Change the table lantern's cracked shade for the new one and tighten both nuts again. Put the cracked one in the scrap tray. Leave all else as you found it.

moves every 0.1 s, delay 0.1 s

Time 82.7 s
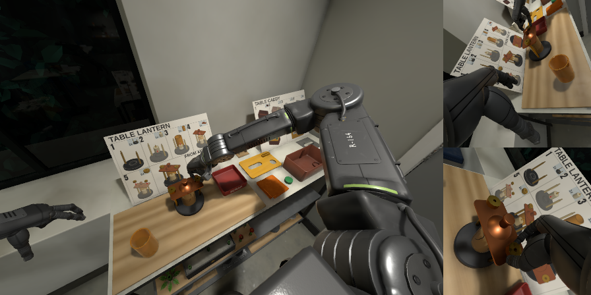C540 R478614341503600500407503536009t512526604i513558605m506538553r492534548l482534543e567538330 L402596286500600500451500413080t513511603i520411604m505410605r491466555l482467550e377546193

R500499501499446502500
R500499500499439501500
R500499499498431501500
R500499498498427502500
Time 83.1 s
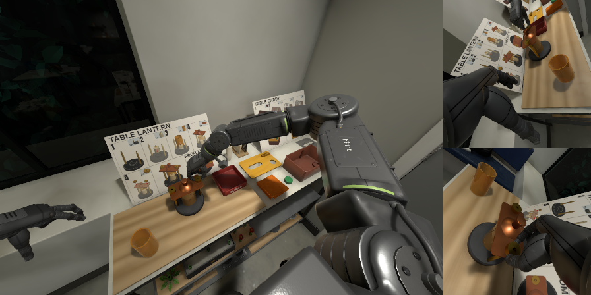C540 R478614342502600502403503476010t514525604i513558605m506538553r491535547l482535543e567546332 L402596286500600500451500413080t513511603i520411604m505410605r491466555l482467550e377546194

R500499498497433502500e454520510
R500499498497444501500e455508507
R500499498498462500500
R500499498499479500500
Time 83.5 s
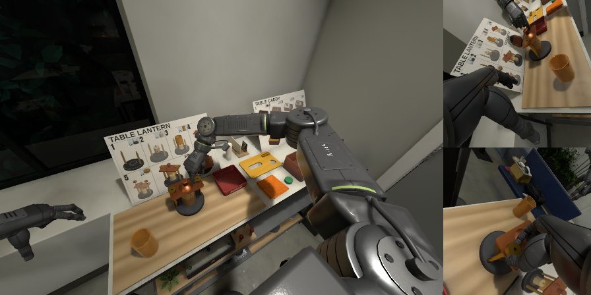C540 R478613341500600501445501416010t513525604i513557605m506538553r491535547l482535543e555553335 L402596285500600500451500413080t513511603i520411604m505410605r491466555l482467550e377546193

R501499498
Rt499516495r500501500
hold
L501499499
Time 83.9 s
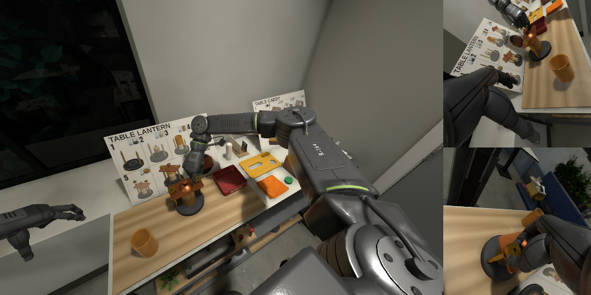C540 R477613341500600500461500408010t513524604i513556605m506538553r491535547l482535543e550553335 L402596285500600500451500413080t513511603i520411604m505410605r491466555l482467550e377546193

hold
Rt501515496
R501499499500504500500t501507498i501493498
R501499499500511500500t500500499i500501500
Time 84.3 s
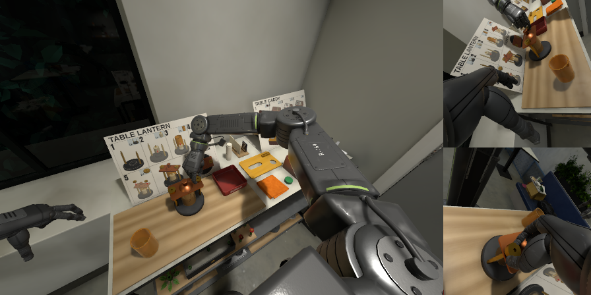C540 R477613341500600500461500408010t512524604i513556605m506538553r491536547l482535543e550553336 L402596285500600500451500413080t513511603i520411604m505410605r491466555l482467550e377546193

R501499499500527500500t500499500e521493497
R501499499501545500500t500499500i500502500
R502500499501560500500t500499500i500502500
R502499499500568501500t500498500i500502500e542479489
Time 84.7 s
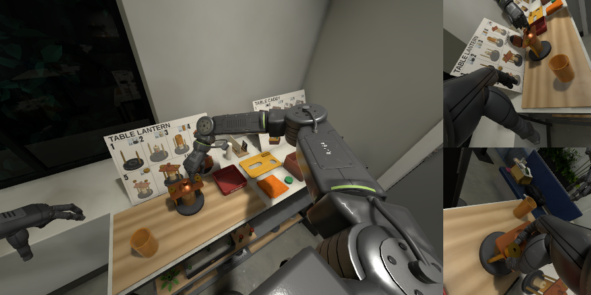C540 R477613341501600501434501425014t511521604i513559605m506538553r491536547l482535543e556551335 L402595285500600500451500413080t513511603i520411604m505410605r491466555l482467550e377546193

R501499499500567502500i500502500
R500498498500560502500i500501500
R500498498500553502500e506465492
R500498497499549502500e504481495
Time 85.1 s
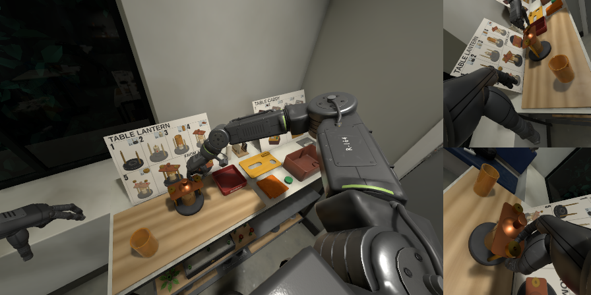C540 R477614342502600501401502488017t511520604i513561605m506538553r491536547l482535543e566543332 L402595286500600500451500413080t513511603i520411604m505410605r491466555l482467550e377546193

R500499496499549502500t501498500i500499500m500499503r500498502l500499502e507506499
R500498498500551502500m500499506r500497503e506519502
R500498500501557502500m500499506r500499505l501498504
R500497502502564502500m500500505r500500504l500500503
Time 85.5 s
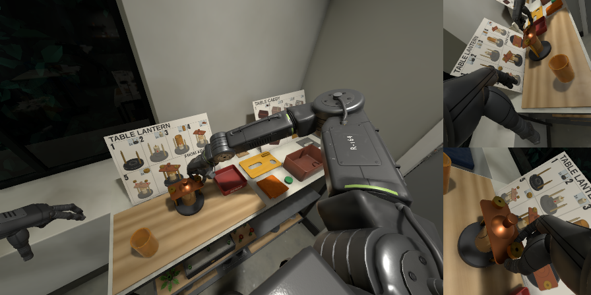C540 R478614340502600499409502542018t512518604i513561605m506536557r491534550l482534545e569541331 L402595286500600500451500413080t513511603i520411604m505410605r491466555l482467550e377546193

R499498501502570501500e460504512
R499498500502572501500r500500502l500500501e440485510
R499499499502573500500r500500502l501499502e423466504
R500499500502573499500m500500501e415453494
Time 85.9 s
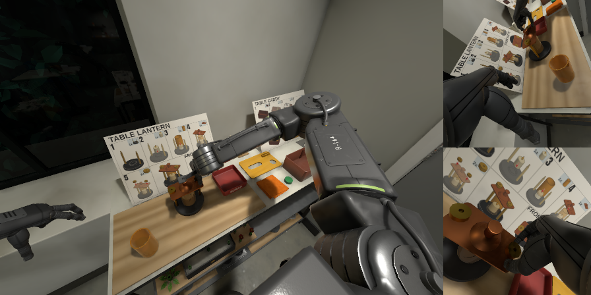C540 R477614341500600498464502593018t512518604i513560605m506537561r491534553l482534548e559544334 L402596286500600500451500413080t513511603i520411604m505410605r491466555l482467550e377546193

R501498500502573499500r500500501e412449483
R502497501502572498500r500500501l500500501e416453474
R502496500501564498500e430465473
R502497500501553499500e447478477
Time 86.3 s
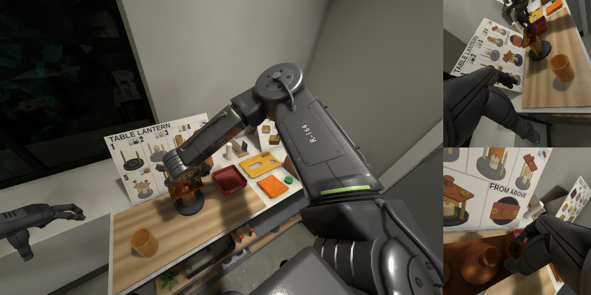C540 R478614341499600499542501591018t512518604i513560605m506537562r491534555l482533550e533529331 L402596286500600500451500413080t513511603i520411604m505410605r491466555l482467550e377546193

R501497499501535499500
hold
hold
R501499500500502500500
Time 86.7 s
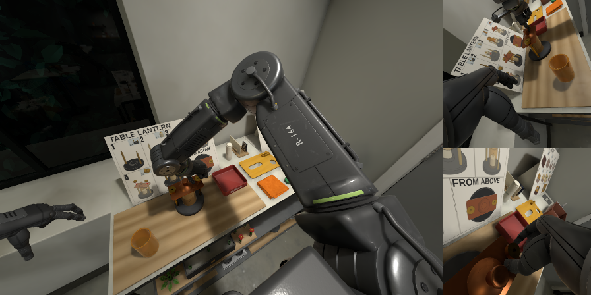C540 R478613341500600501573500568018t512518604i513560605m506537562r491534555l482533550e520523325 L402596286500600500451500413080t513511603i520411604m505410605r491466555l482467550e377546193

Rm500500501
hold
Rt500504500i499496500
R502500499500498500500
R502500499500495500500t500504500i500495500
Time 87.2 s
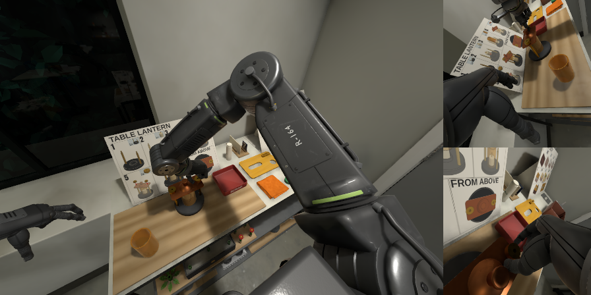C540 R477613341500600501574500568017t512519604i513560605m506536563r491534555l482533550e519523325 L402596286500600500451500413080t513511603i520411604m505410605r491466555l482467550e377546193

R502500499500492500500t500504500i501500500
R501500499500487500500t500502499i500497499
R501500500500476500500t500507499i501491498m500500498r500500499l500500499e508492499
R501500500500464500500t501510497i502487496m500500497r500500497l501500498
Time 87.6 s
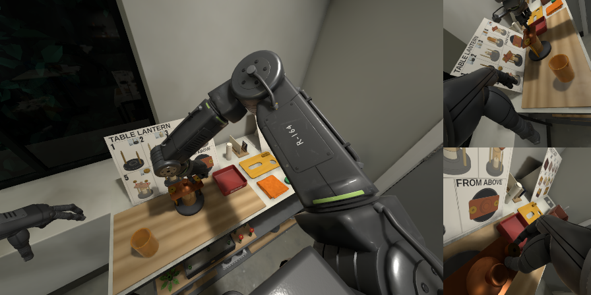C540 R477613341500600501568500573013t513522604i513559605m506537563r491534555l482533550e520523325 L402596286500600500451500413080t513511603i520411604m505410605r491466555l482467550e377546193

R502499500500450500500t500508498i502489497
R502500499499441500500t500509498m500500497l501500498e543498510
R502500498499435500500t499511497i501490498r500500498l500500498e564516519
R502500498499433500500t499513496i501489497m500500497r500500498l500500498e581536524
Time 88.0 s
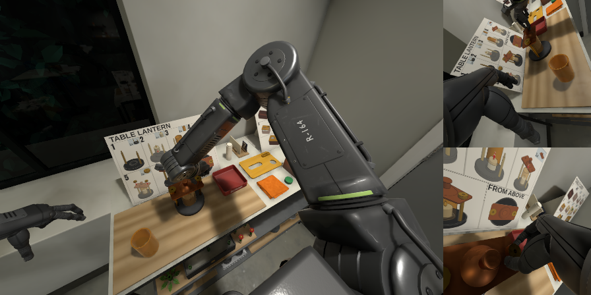C540 R477613341500600500526500597012t514522604i513556605m506537559r492534553l483533548e528520325 L402596286500600500451500413080t513511603i520411604m505410605r491466555l482467550e378546193

R502499499500433501500i502488497r500500498l500500498e589550521
R503499500501433501500t499511497m500500497r500500498e586555512
R503499500501433502500r500500498l500501498e576551503
R504500501501434502500e560538496
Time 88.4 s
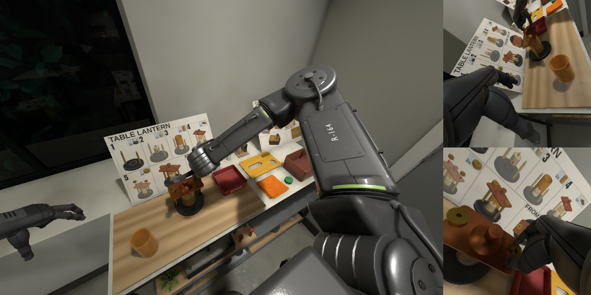C540 R477613340501600499453502588010t513523604i513556605m506537556r492534550l482533545e553532332 L402596286500600500451500413080t513511603i520411604m505410605r491466555l482467550e377546193

R503500501500437502500m500501498r500501498l500501498e542525494
R503500501500441502500
R502499502500444502500
R501499503500446502500
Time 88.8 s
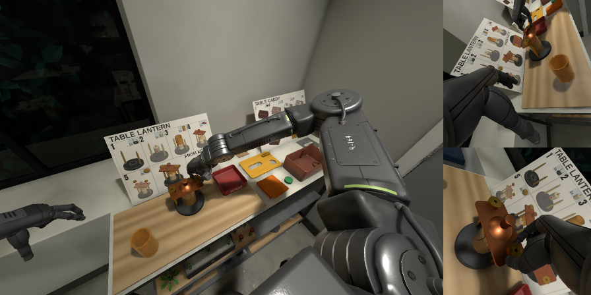C540 R477613340502600499406502535011t513524604i513557605m506538553r492534548l482534543e568541331 L402596286500600500451500413080t513511603i520411604m505410605r491466555l482467550e377546193

R501499502500445502500
R501499502499441502500t500510497r500501499l500501500e483529509
R501500500498436502500
R500499500498433501500
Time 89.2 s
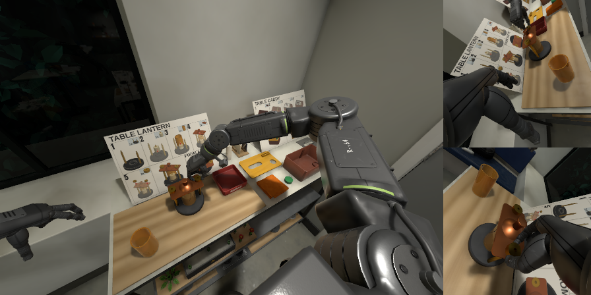C540 R478613341502600501403502474011t514524604i513557605m506538553r492535548l482535543e567547332 L402595286500600500451500413080t513511603i520411604m505410605r491466555l482467550e377546194

R500499499498436501500e455518510
R500499499498445501500i502486496r500501500
R501499498498459501500e465501504
R501499498499476500500
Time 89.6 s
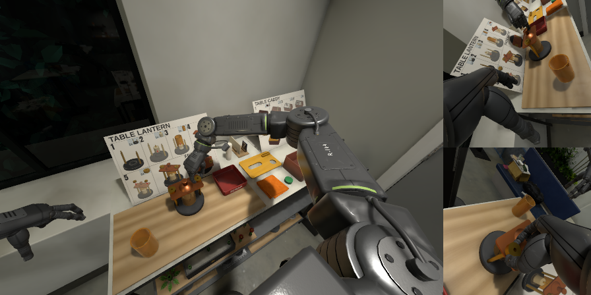C540 R477613341500600501443501418010t514524604i513557605m506538553r492536547l482535543e555553335 L402596286500600500451500413080t513511603i520411604m505410605r491466555l482467550e377546193

hold
hold
hold
hold
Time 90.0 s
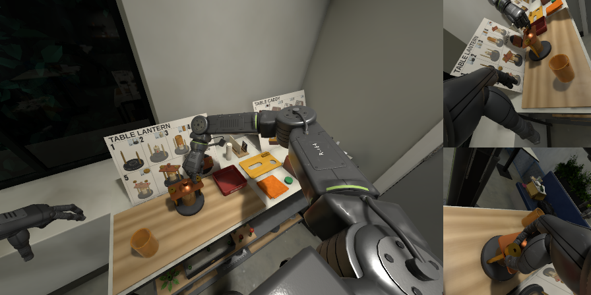C540 R477613341500600500462500408011t514523604i514556605m506538553r492536547l482535543e550553336 L402596285500600500451500413080t513511603i520411604m505410605r491466555l482467550e377546193

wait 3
R501500499
hold
hold
R501499499500507500500t499506499i500493499
R501499499500516500500t500501500i500499500
R501500499500535500500t500499500i500501500e528494496
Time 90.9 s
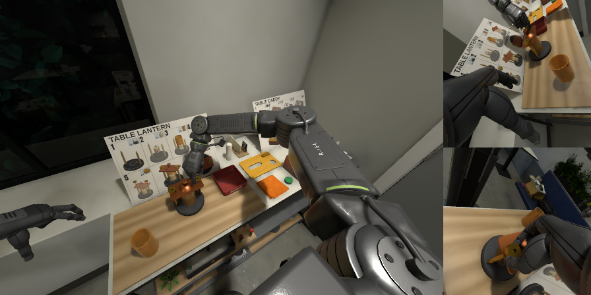C540 R477614341500600500458500409012t514522604i513556605m506538553r492536547l482535543e550553336 L402596285500600500451500413080t513511603i520411604m505410605r491466555l482467550e377546193

R501500499500552501500t501499500i501502500
R502500500500564501500t501499500i500502500
R502499499500569501500e538477489
R501498499500564501500
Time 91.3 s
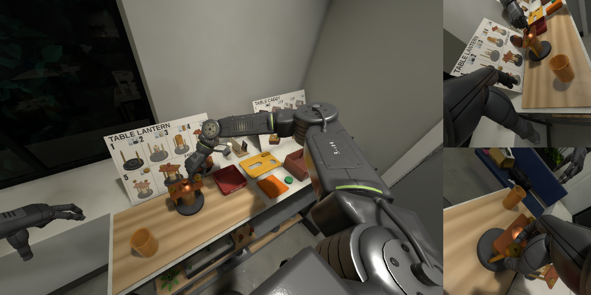C540 R478614341502600501416502445015t514520604i514559605m506538553r492536547l482535543e561550334 L402595285500600500451500413080t513511603i520411604m505410605r491466555l482467550e377546193

R500498498500557502500
R500498498500551502500e502465493
R500498497500548502500i500499499
R500498497500547502500
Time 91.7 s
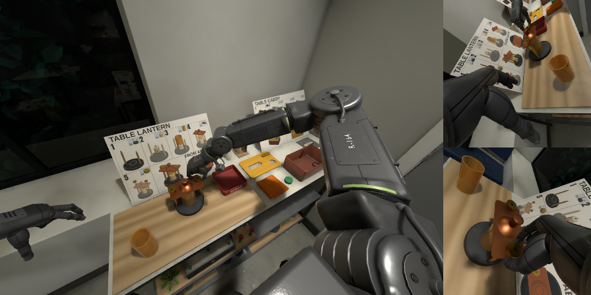C540 R478614341502600500400502507016t514520604i513559605m506538553r492536547l482535543e567540331 L402596286500600500451500413080t513511603i520411604m505410605r491466555l482467550e377546193

R500498498500547502500
R500498500501554502500e490512506
R500498501501562502500
R499498501502569501500i501498500e459506511
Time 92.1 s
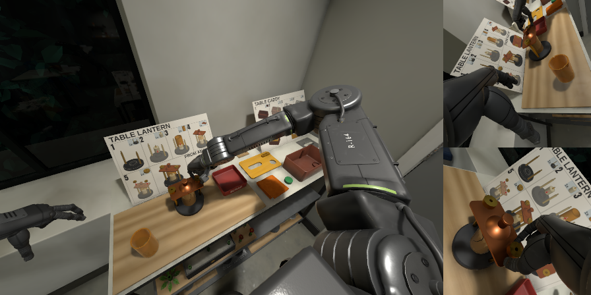C540 R478614341501600499419502559016t514520604i513560605m506538553r492536547l482535543e566539331 L402596286500600500451500413080t513511603i520411604m505410605r491466555l482467550e377546193

R499498500501572501500e441493508
R499498499501572500500e425473501
R500499499501572499500e415460491
R501498499502573498500i499500501e412455481
